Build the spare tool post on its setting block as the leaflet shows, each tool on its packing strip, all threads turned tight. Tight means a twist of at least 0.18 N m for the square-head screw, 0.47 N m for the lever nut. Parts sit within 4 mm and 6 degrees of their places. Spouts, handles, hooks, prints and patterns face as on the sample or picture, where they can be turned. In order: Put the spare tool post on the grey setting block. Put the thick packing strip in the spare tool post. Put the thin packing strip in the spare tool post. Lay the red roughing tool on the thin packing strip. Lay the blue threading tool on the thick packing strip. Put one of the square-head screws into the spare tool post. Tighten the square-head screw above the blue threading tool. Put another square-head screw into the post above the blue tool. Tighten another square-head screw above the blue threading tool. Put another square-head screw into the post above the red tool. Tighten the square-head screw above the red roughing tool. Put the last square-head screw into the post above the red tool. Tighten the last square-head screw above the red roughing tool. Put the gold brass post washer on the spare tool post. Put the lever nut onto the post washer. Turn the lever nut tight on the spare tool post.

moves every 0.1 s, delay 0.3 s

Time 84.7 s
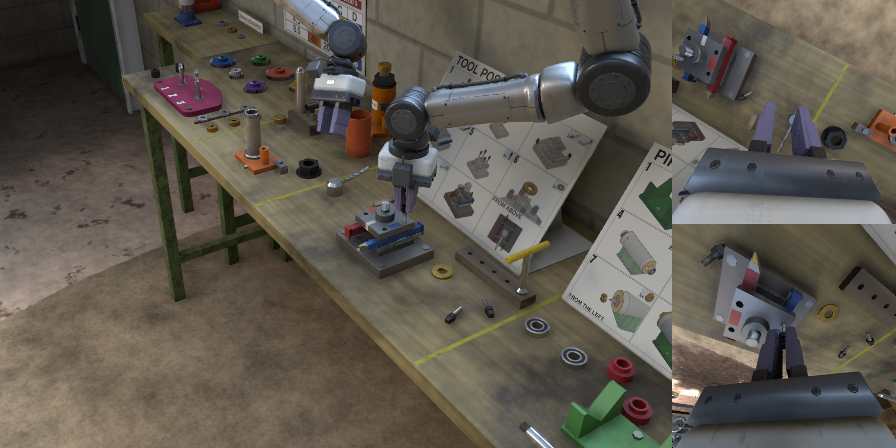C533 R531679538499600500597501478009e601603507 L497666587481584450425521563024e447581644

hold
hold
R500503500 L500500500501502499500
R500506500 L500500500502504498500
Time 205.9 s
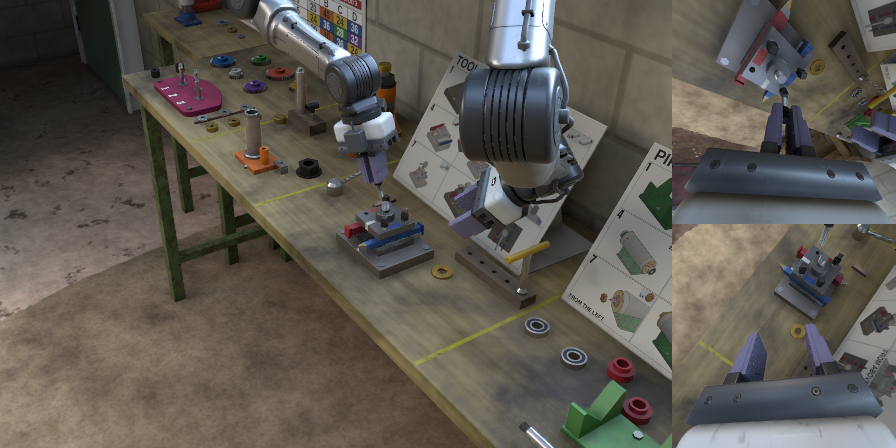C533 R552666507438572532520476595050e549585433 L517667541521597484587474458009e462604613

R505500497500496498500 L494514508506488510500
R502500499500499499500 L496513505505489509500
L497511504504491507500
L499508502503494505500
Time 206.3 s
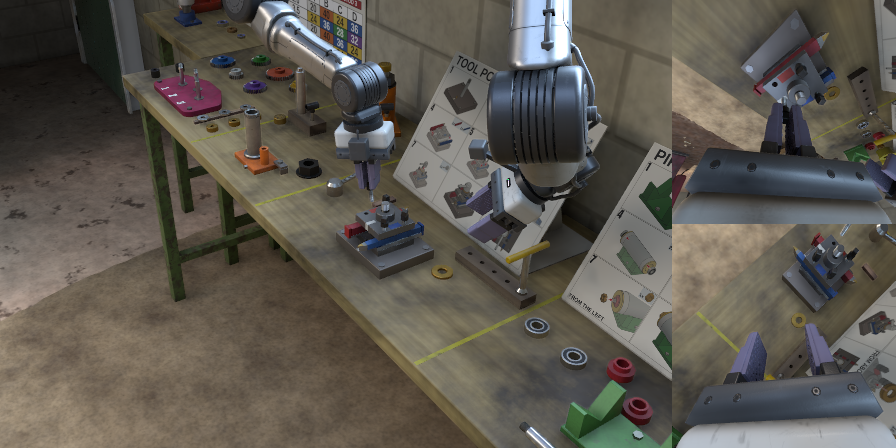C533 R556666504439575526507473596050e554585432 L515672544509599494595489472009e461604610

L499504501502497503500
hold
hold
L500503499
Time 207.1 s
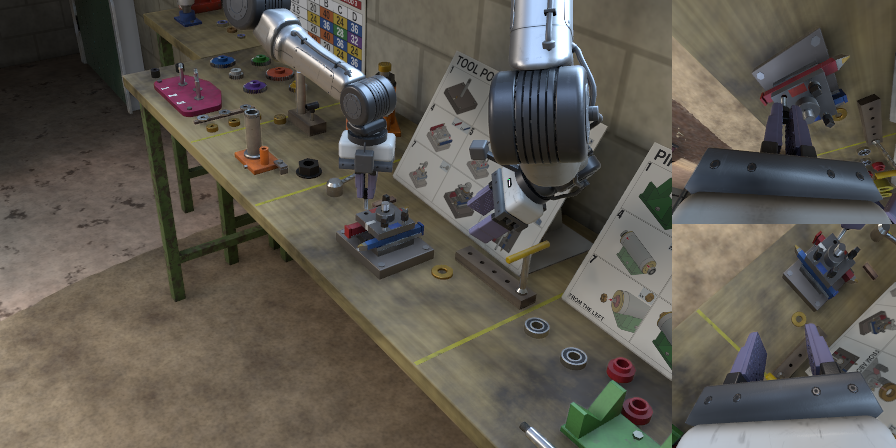C533 R556666504440576526507473596050e554585432 L513677546500600500599500483009e462606605

L500501499500460500500
L499500500500450500500
L499500500500448500500
L500500501500449500500
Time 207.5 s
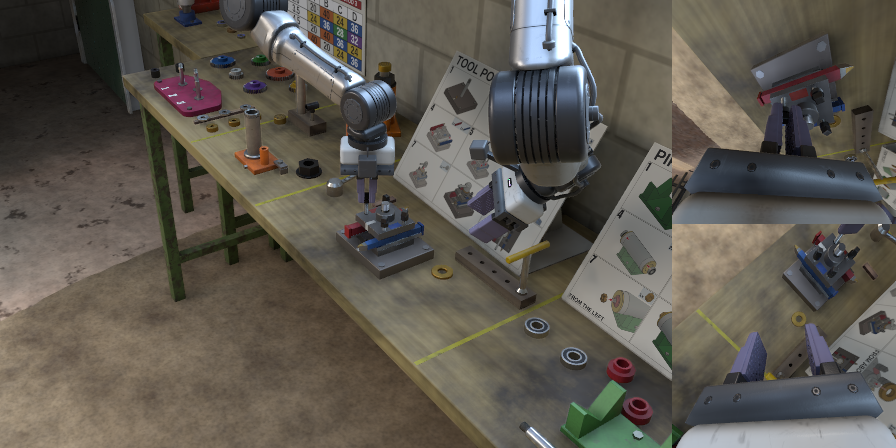C533 R556666504440576526507473596050e554585432 L514679546500600500600500504009e461605602

L500500501500449500500
L500500500500449500500
L500500500501449500500
L499500500500449500500
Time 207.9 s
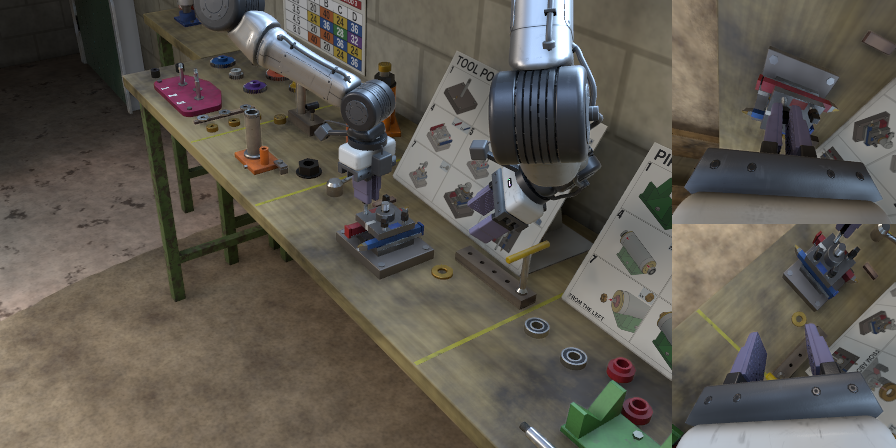C533 R556666504440576526507473596050e554585432 L514679546500600499562501579009e450600586

L499500500500449500500
L499500500500448500500
L500500500500449501500e501484459
L500500499499449501500
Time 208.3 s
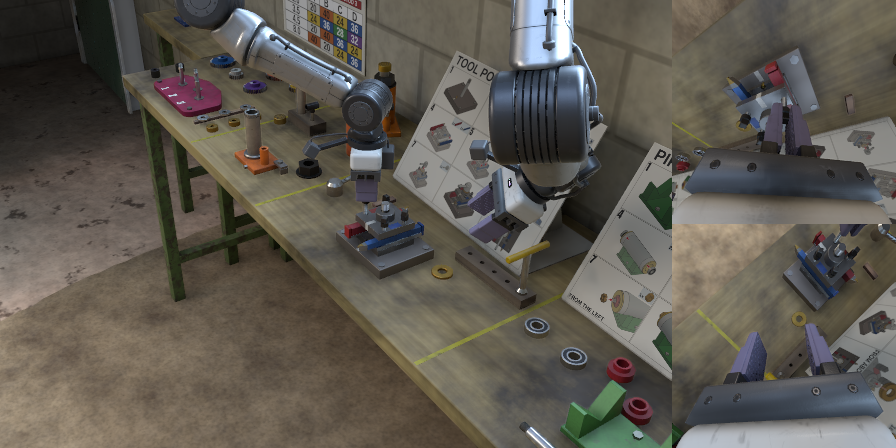C533 R556666504440576526507473596050e554585432 L514679546501600500490500599009e445593568

L500501499499449500500
L499500499500449500500
L499500499500449500500e511486471
L499500499500449500500e505495490
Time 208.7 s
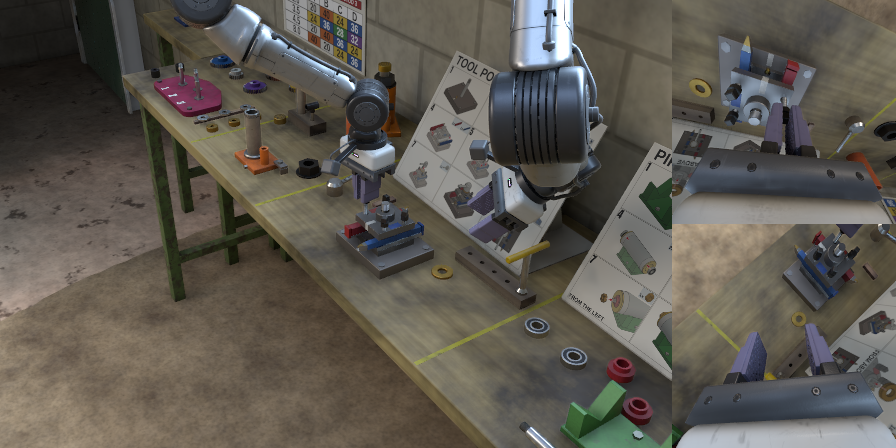C533 R556666504440576526507473596050e554585432 L513679546500600500430500571009e445588555

L500501500500449501500e502500498
L500501499499449500500e501502502
L500501499499452500500e501501500
L500500499500470500500e501500499
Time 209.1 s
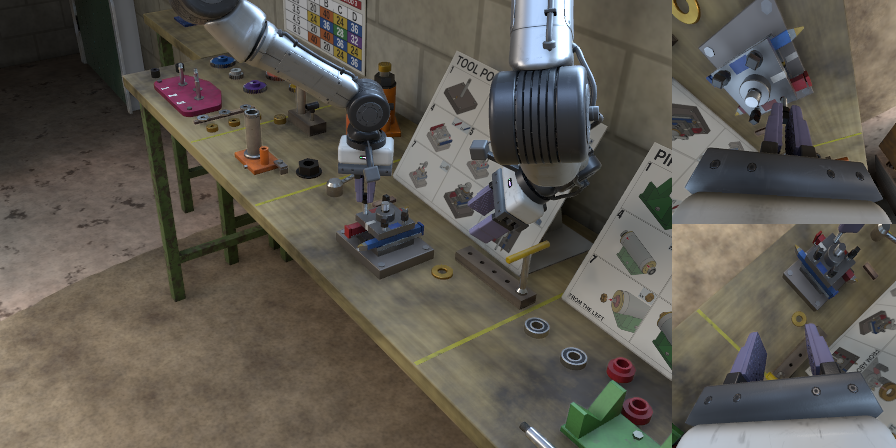C533 R556666504440576526507473596050e554585432 L513679546500600501400500503009e449582542

L500500499500489500500
hold
hold
R500500500501498499500 L500503499
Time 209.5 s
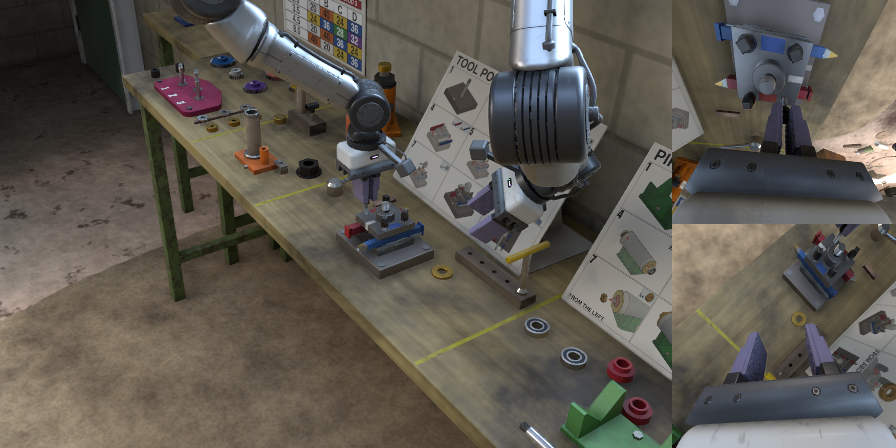C533 R556666504440576526507473596050e554585432 L513679546500600501413500450009e449582542

R500500499501495498500e499500501 L500506499
R500500499501492495500 L500508500
R500500499502489493500 L500507500500504501500
R501500498502486492500 L500505500500523500500
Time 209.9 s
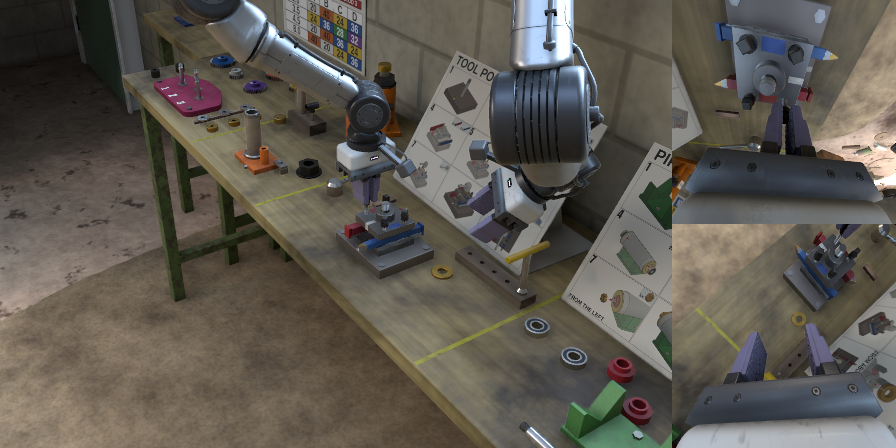C533 R557666504440576525505472596050e554585432 L513680546500600501413501450009e449582542

R502500499503484492500 L501502499500544500500e488519538
R500500499503484492500 L500500499499554500500
R501500498503484491500 L500500499499556500500
R501500498503484491500 L500500499500556500500e498519547
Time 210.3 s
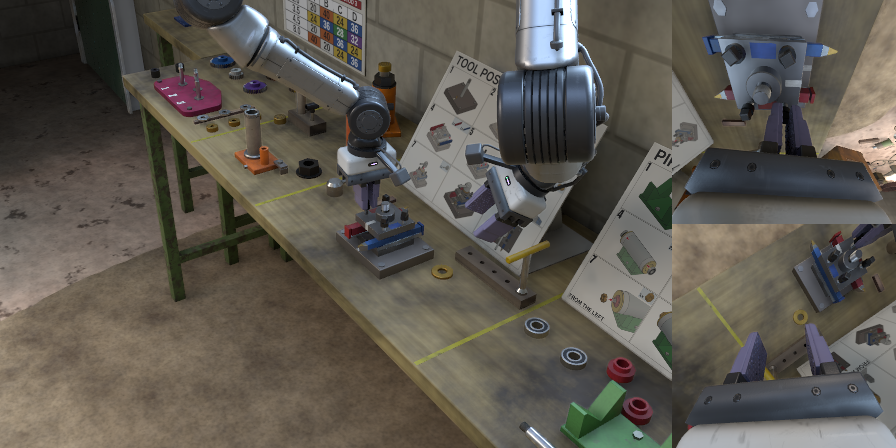C533 R557666504445582515481470594050e557585432 L513682546500600501402500481009e448587551

R501500499502484491500 L500500499500556500500
R501500499502484492500 L500500499500556500500
R501500498503484492500 L499500499500556500500
R501500498503485491500 L499500499500556500500e513515543
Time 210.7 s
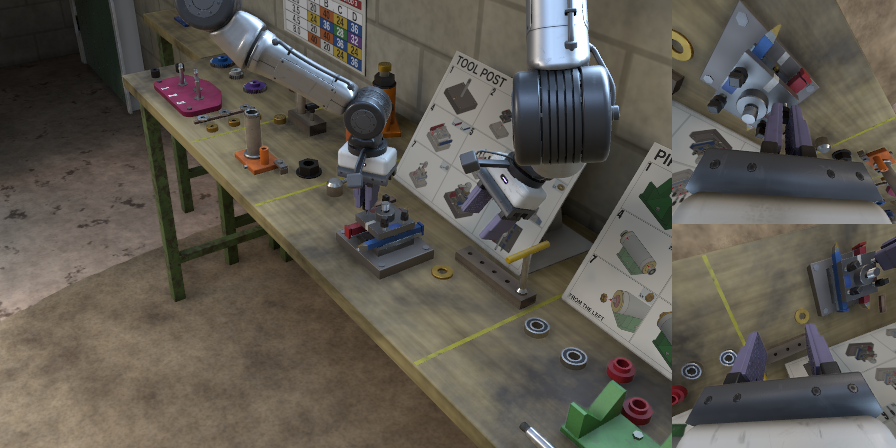C533 R557666503454589507456471585050e560585431 L514682546500600500420500560009e447595570

R501500499503485491500 L499500499500556500500
R501501499503484491500 L499500499500556500500
R501502499502484491500 L499500499500556500500
R501502499502484492500 L499500500500556500500
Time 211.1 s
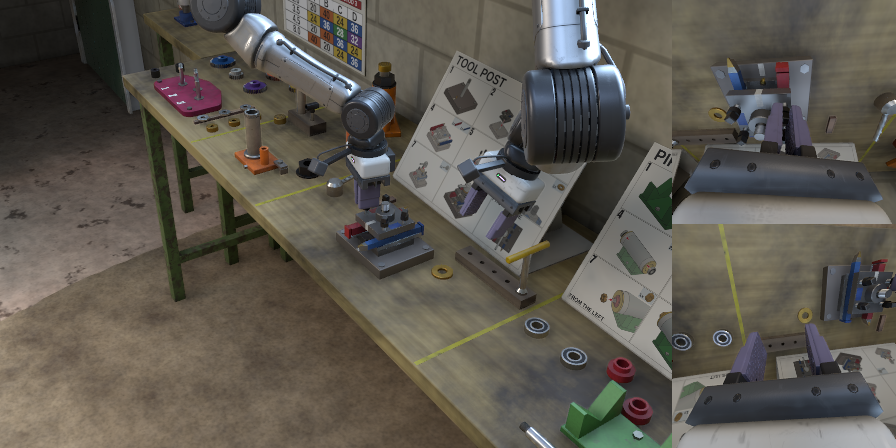C533 R558666503464593501436474573050e561585431 L514682546500600500480500598009e451600584

R501501500503484492500 L499500500500555500500e526509532
R501501500503484491500 L499500500500555500500
R501501500503484491500 L499500500500556500500
R502501500503484491500 L499500500500556500500
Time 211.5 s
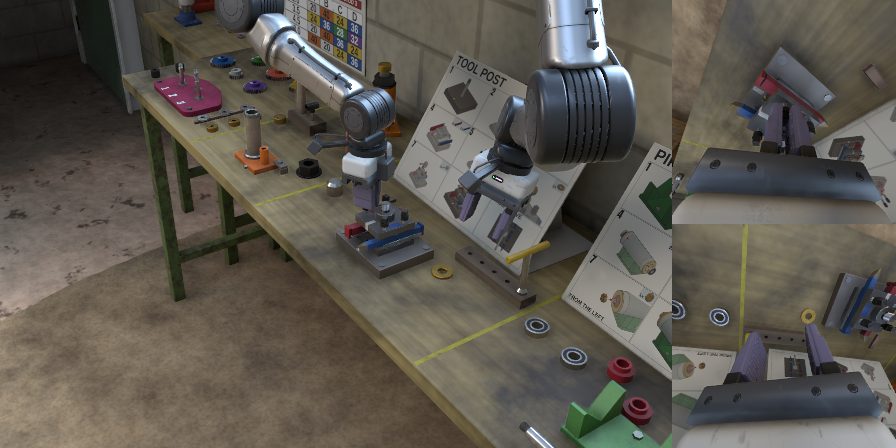C533 R559666502476597497418481554050e563585431 L514682545500600500560500580009e459605599

R502501500503485492500 L499500500500556500500
R500501500502486492500 L499500500500555500500e536503521
R500501500502487493500 L500500500500555500500
R500501501502490495500 L500500500500556500500
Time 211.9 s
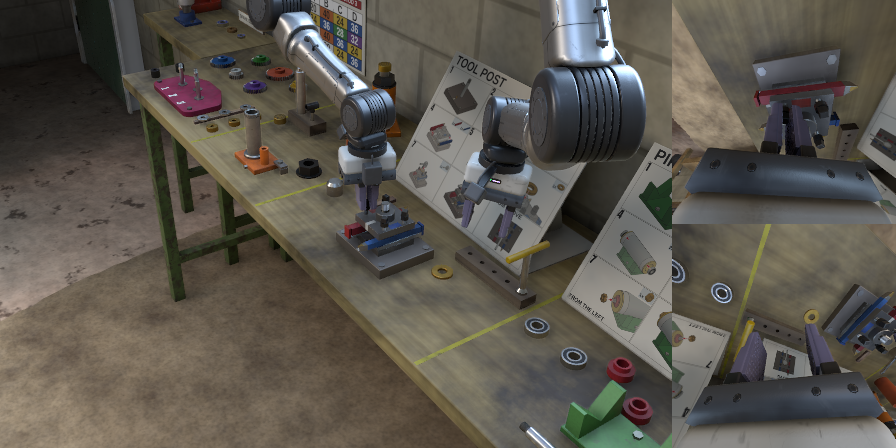C533 R560667502490600498406491532050e565584431 L513682545500600500599500510009e472608610

R501501500501494497500 L500500500500556500500
L500500500500556500500
L500500500500556500500
R500500500500500500500 L500500500499556500500
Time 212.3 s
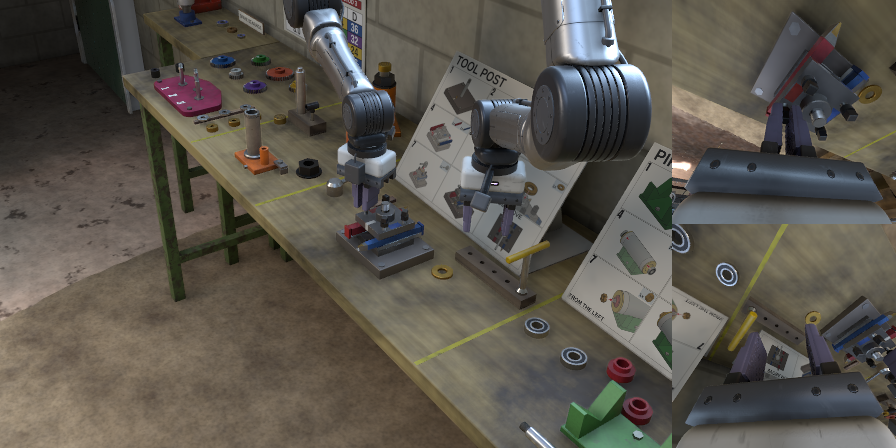C533 R560667503500600500401500515050e566584430 L513682546499600500574500433009e488609618

L500500500499555500500e537496503
L501500500500555500500e522497500
L501500500500552499500e504500500
L501500499500533499500e497501500
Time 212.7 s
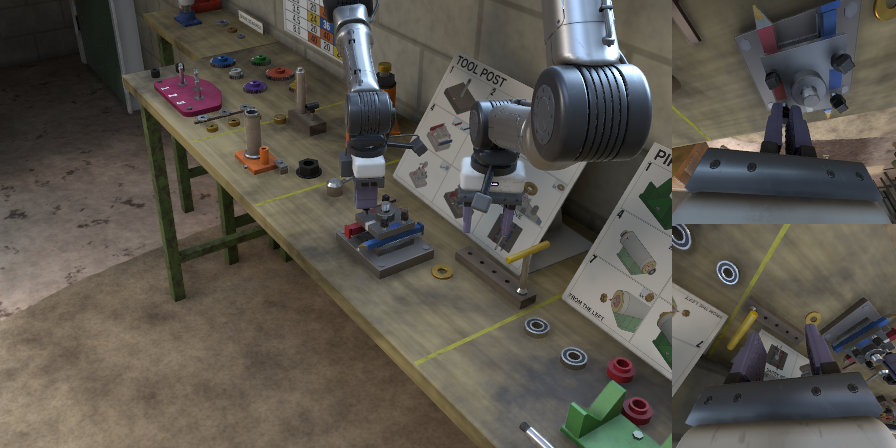C533 R560667502500600500401500514050e566584430 L513683546499600500490500400009e509607622

L500500499500512500500
hold
R500500500
L500500499499500500512
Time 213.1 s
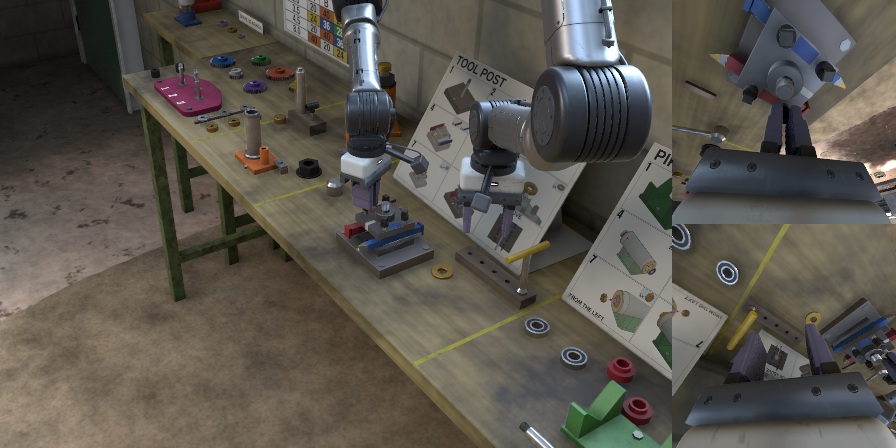C533 R560667502500600500401500514050e566584430 L513683546500600501444500417009e510607622

hold
hold
hold
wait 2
L500500500500496500500
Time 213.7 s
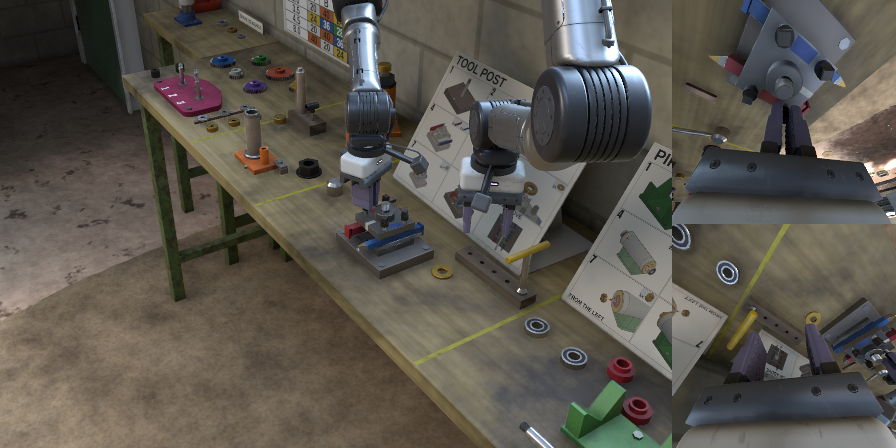C533 R560667503500600500401500514050e566584430 L513683546500600500443500418009e510607622

L500500500500476500500
L500500500500456500500
L499500501500446500500
L500500500501444500500
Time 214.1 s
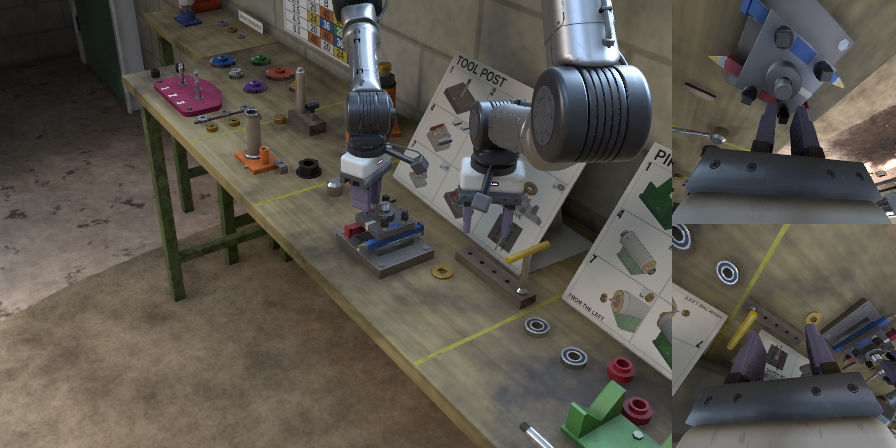C533 R560667502500600500401500514050e566584430 L513683546500600500445500416021e510607622

L501500500501444500500
L500500500500445500500
L500500501500444500500
L500500500500444500500
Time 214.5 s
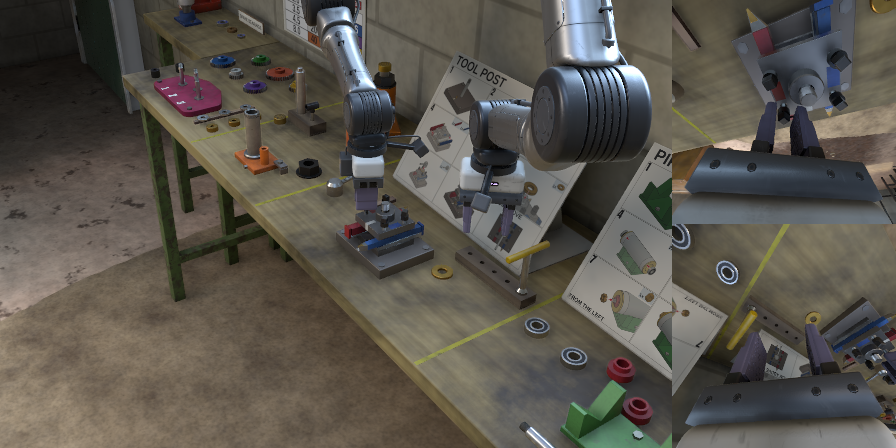C533 R560667503500600500401500514050e566584430 L513682546499600500515500401021e493609620

L500500499500444499500
L500500500500445499500
L500500500500444500500
L500499500500444500500
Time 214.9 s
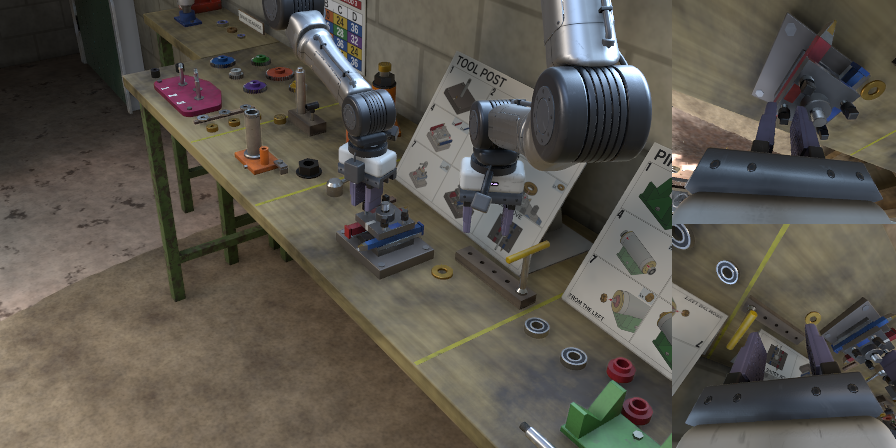C533 R560667502500600500401500514050e566584430 L513682546499600499589500454021e473608611

L500499500501444500500
L500500500501444500500
L500500499500445500500
L500500500500445500500
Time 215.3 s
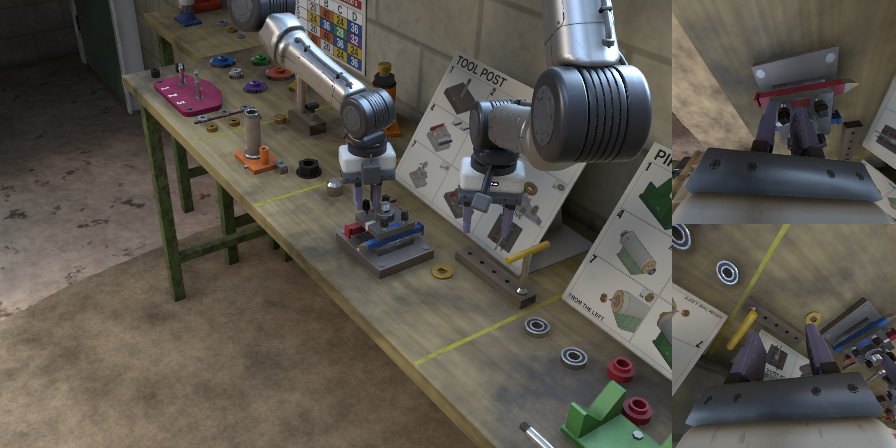C533 R560667502500600500401500514050e566584430 L513682546500600499597500525021e463606603

L500500500500444500500
L500500500500444500500e485487463
L500499500500444500500
L501499500501445500500
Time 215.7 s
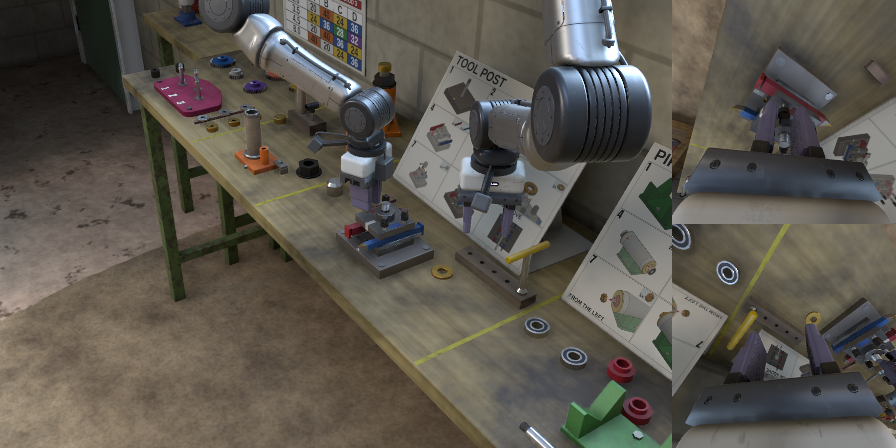C533 R560667502500600500401500514050e566584430 L513682546500600500547500588021e453602589

L500500499501445500500
L499500499500448500500e498483460
L499500500500467500500
hold
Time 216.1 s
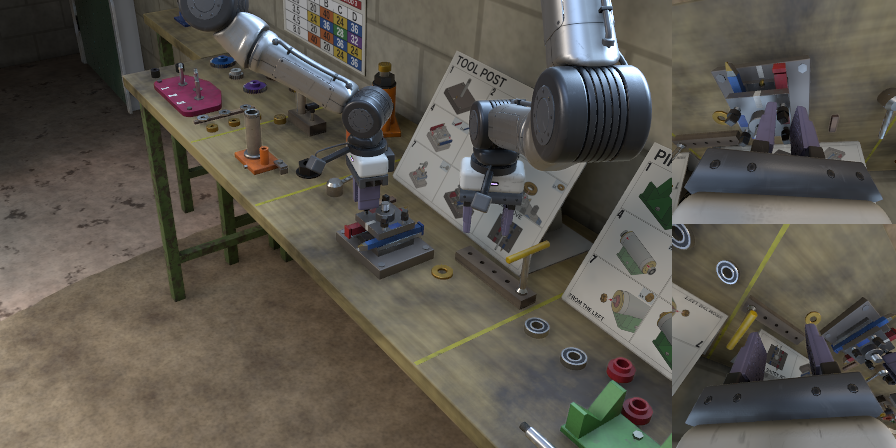C533 R560667503500600500401500514050e566584430 L513682546500600500466500594021e447596571

L501500501
L500499500500500500487
hold
L500500500
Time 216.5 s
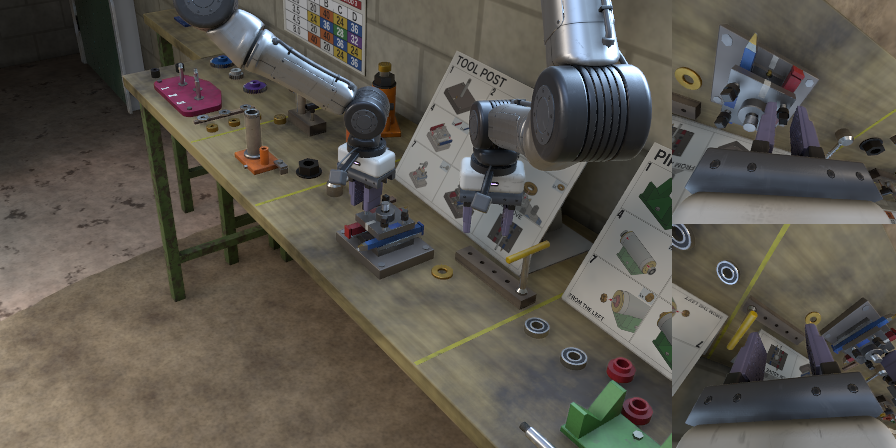C533 R560667502500600500401500514050e566584430 L513682546500600500425500566021e446591560

hold
hold
hold
hold
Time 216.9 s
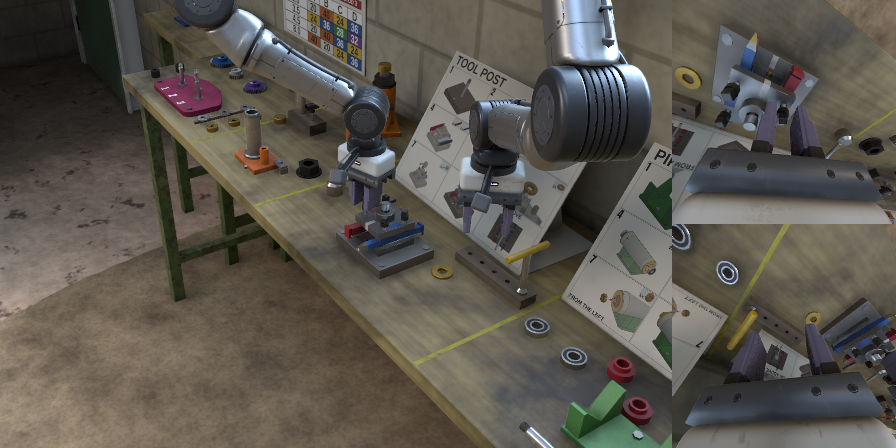C533 R560667502500600500401500514050e566584430 L513682546500600500425500566021e446591560

hold
L500500500501504500497
L500500500500523500500
L500500500500544500500
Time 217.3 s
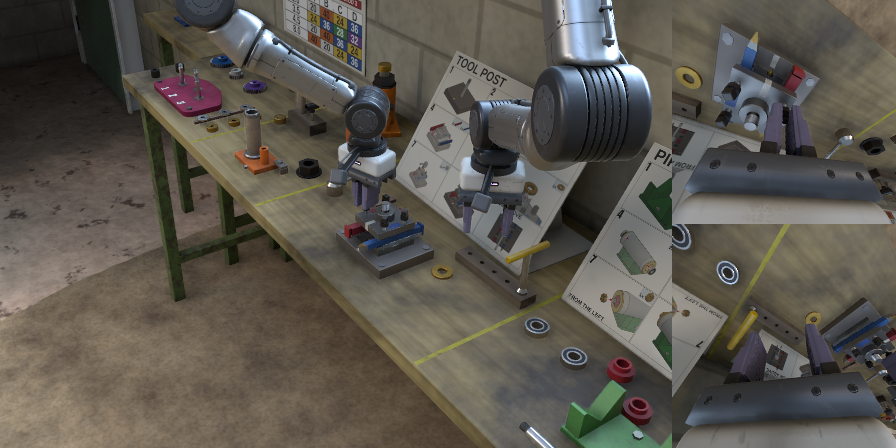C533 R560667502500600500401500514050e566584430 L513682546500600500425500566009e446591560

L500500500500554500500
L500500500500556500500e508518546
L500500500500557500500
L500500500500556499500
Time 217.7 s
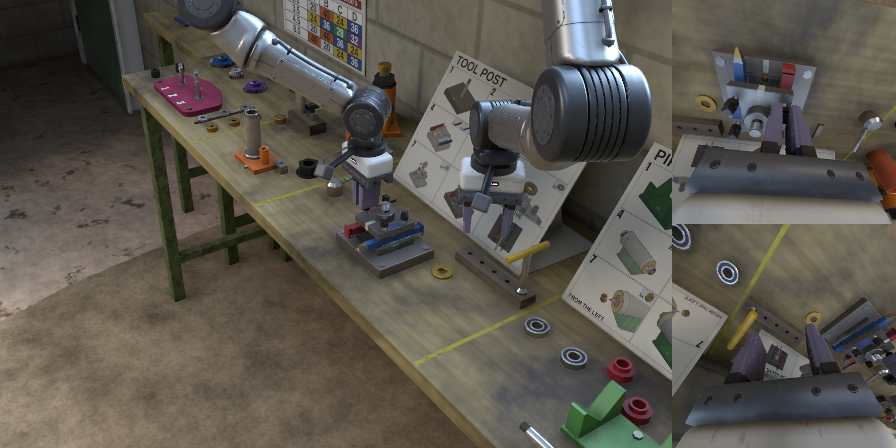C533 R560667503500600500401500514050e566584430 L513682546500600500460500592009e447594568

L500500500500556499500
L500500500500556500500
L500500500500556500500
L500500500500556500500
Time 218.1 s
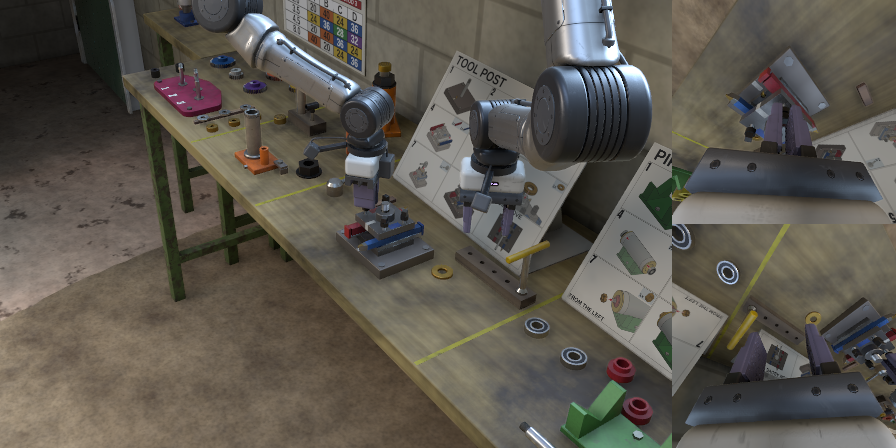C533 R560667502500600500401500514050e566584430 L513682546500600500541500591009e451601586

L500500500500556500500
L500500500500556500500
L500500500500556500500e533506527
L500500500500555500500
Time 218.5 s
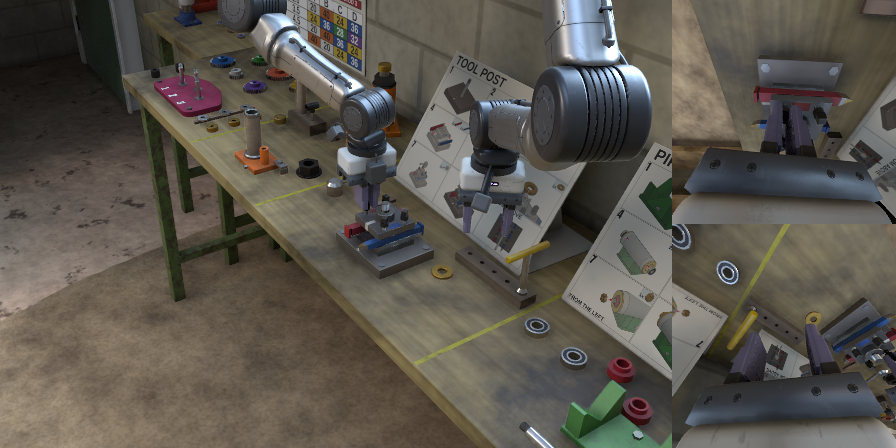C533 R560667502500600500401500514050e566584430 L513682546500600500595500531009e461605600

L500500500500555500500
L500500500500556500500
L500500499500556500500
L500500499500556500500
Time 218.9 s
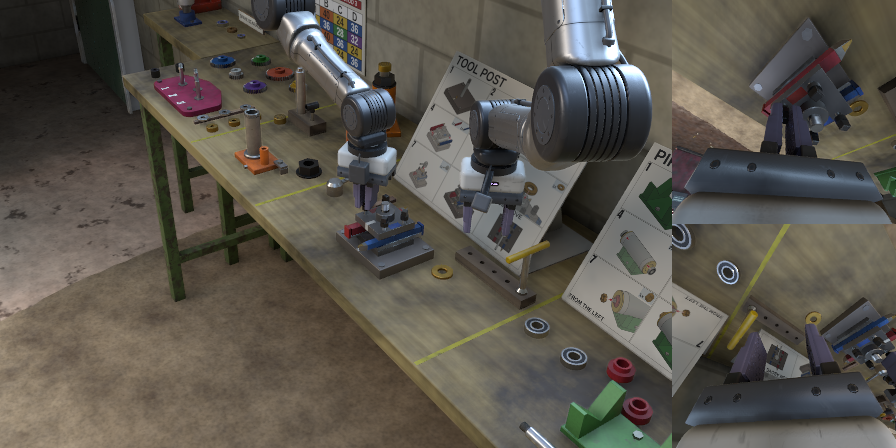C533 R560667502500600500401500514050e566584430 L513682546499600500581500442009e478608614

L500500499499556500500
L500500499499556500500
L500500499500555499500
L500500499500552499500
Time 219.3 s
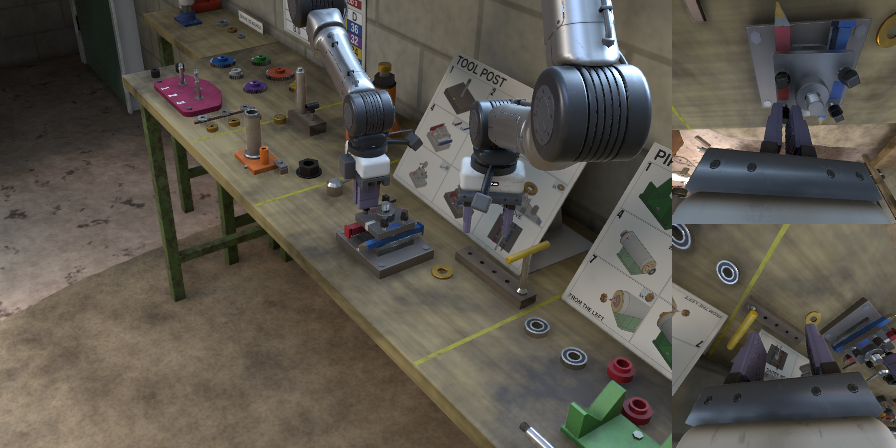C533 R560667503500600500401500514050e566584430 L513682546499600500521501402009e490609619

L500500500500533500500
hold
hold
hold
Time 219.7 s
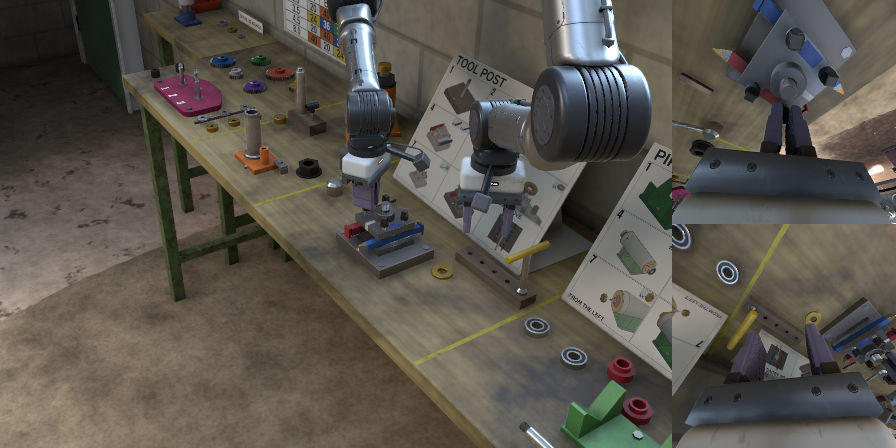C533 R560667503500600500401500514050e566584430 L513682546500600501447501416009e507607622

L500500500500500500511
hold
hold
hold
L500500499500496500500
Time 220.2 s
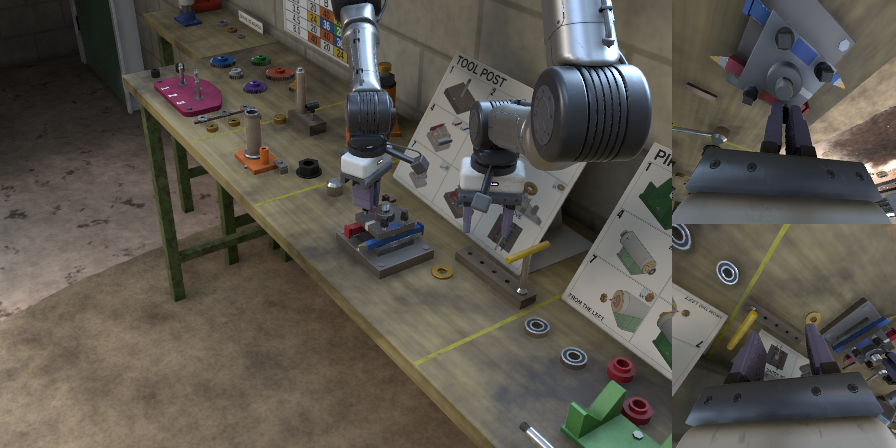C533 R560667502500600500401500514050e566584430 L513682546500600501443500418009e510607622

L500500499499477500500
L500500500499456500500
L499500501500446500500
L500500500501444500500
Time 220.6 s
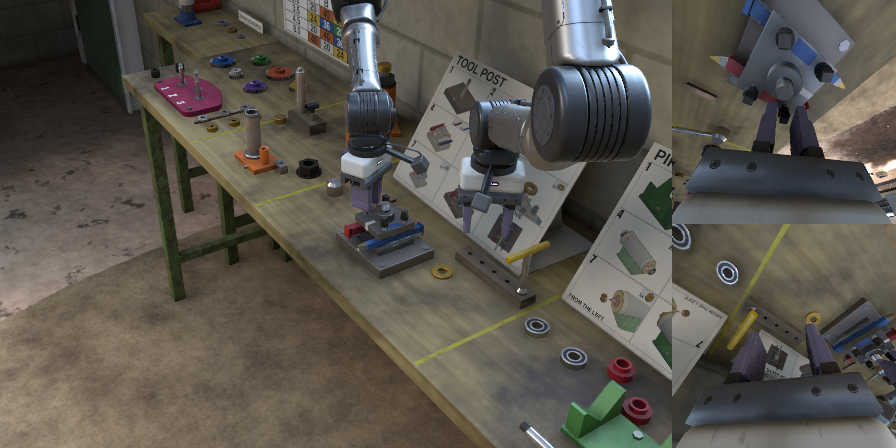C533 R560667503500600500401500514050e566584430 L513682546500600501445500416020e509607622

L500500500500444500500
L500500500500444500500
L500500501500444500500
L500500500500444500500
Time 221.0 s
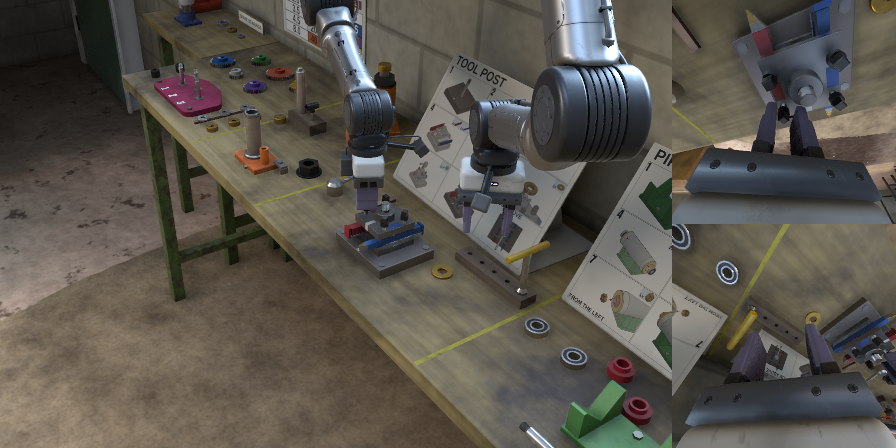C533 R560667503500600500401500514050e566584430 L513682546500600500515500401020e493609620

L500500500500445500500
L500500500501445500500
L500500500501444500500
L500500499500444500500
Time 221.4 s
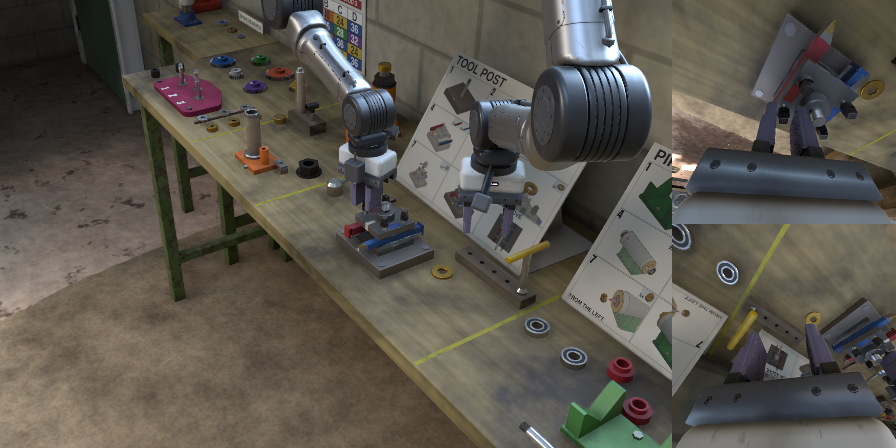C533 R560667502500600500401500514050e566584430 L513682546499600499583500445020e477608613

L500500500500444499500
L500500500501444499500e476492472
L500500499500444500500
L500500500500445500500
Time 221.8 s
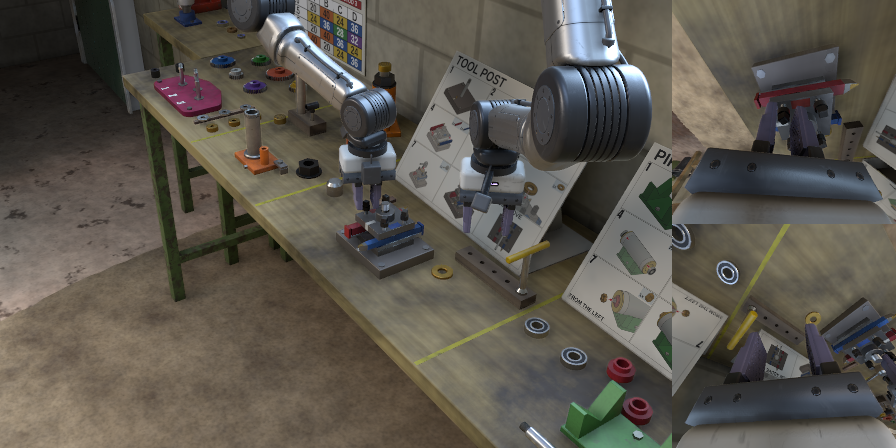C533 R560667502500600500401500514050e566584430 L513682546499600499597501525020e463606603

L500499500500445500500
L500500500500444500500
L500500500500444500500
L500500500501444500500
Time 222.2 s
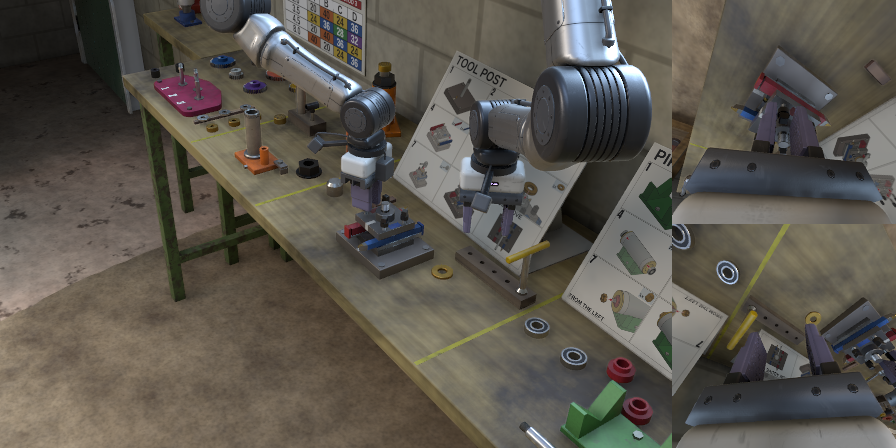C533 R560667503500600500401500514050e566584430 L513682546500600499547500588020e453602589

L500500500501445500500e495484457
L500500499500448500500
L500499500500467500500
hold
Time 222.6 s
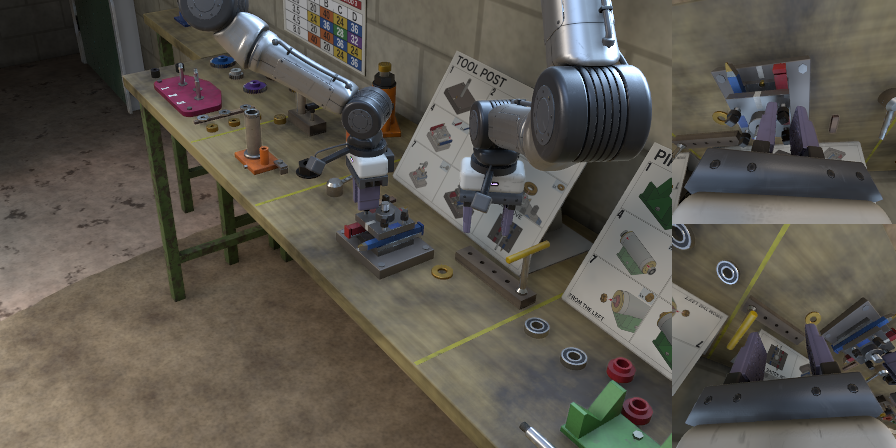C533 R560667503500600500401500514050e566584430 L513682546500600500466500594020e447596571

L500500501
L500500500500500500488
L500500500500500500500
hold
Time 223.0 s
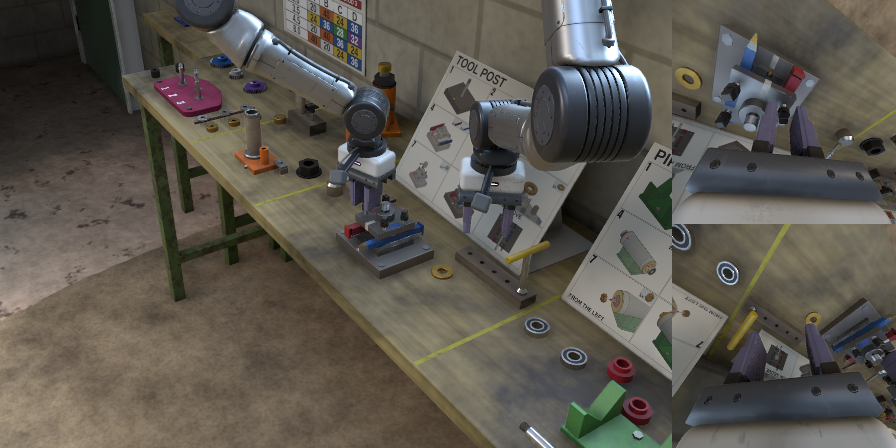C533 R560667502500600500401500514050e566584430 L513682546500600500425500566020e446591560

hold
hold
hold
L500500501500504500497
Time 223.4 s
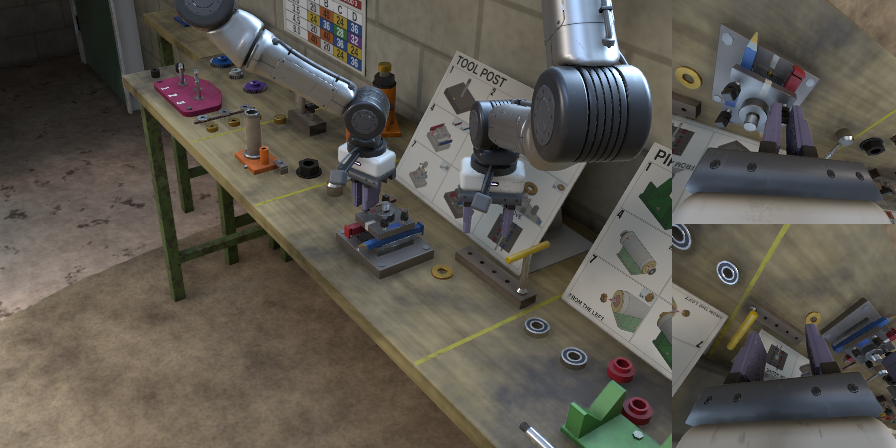C533 R560667502500600500401500514050e566584430 L513682546500600500425500566010e446591560

L500500500500523500500
L500500500500544500500
L500500500500554500500e505518546
L500500500500557500500
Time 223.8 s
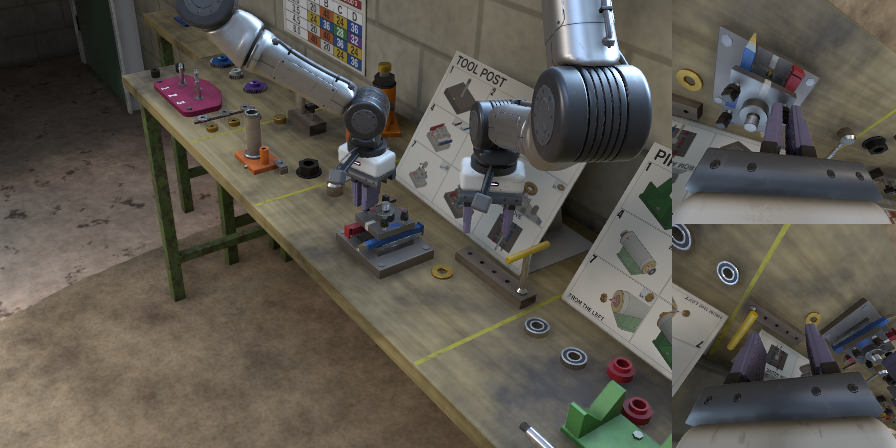C533 R560667502500600500401500514050e566584430 L513682546500600500435500576009e446592563

L500500500500557499500
L500500500500556499500
L500500500500556500500
L500500500500556500500
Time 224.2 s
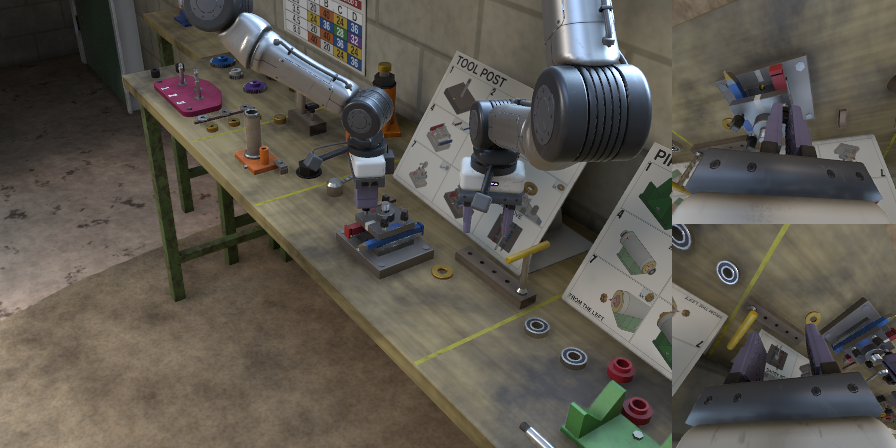C533 R560667502500600500401500514050e566584430 L513682546500600500501500600009e448598578

L500500500500557500500
L500500500500557500500
L500500500500556499500
L500500500500556499500e531508530
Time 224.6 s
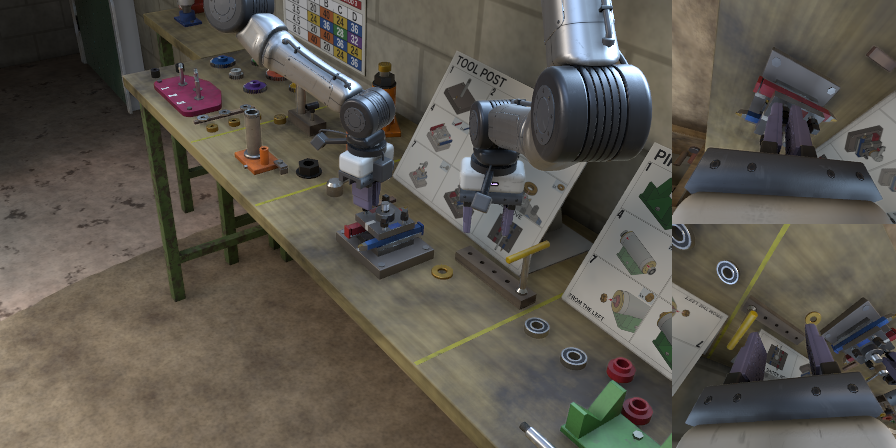C533 R560667502500600500401500514050e566584430 L513682546500600500574500567009e455603594

L500500500500556500500
L500500500500556500500
L500500500500556500500
L500500500500556500500
